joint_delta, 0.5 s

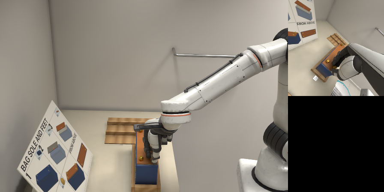R joints -28 5 115 -64 83 89, 523 95 141, 0 0 -100, 37 -93 0, 15, tips 21 50 176, 34 83 178, 8 88 178, -13 59 81, -31 58 74. Torso joints 435. Base. Camera 431 1059 862, 12 -89 -45, -99 -16 4

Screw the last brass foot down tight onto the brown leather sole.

R543376639542196324485t501511498i499493499m500494499r499498511l501498510 B500500500
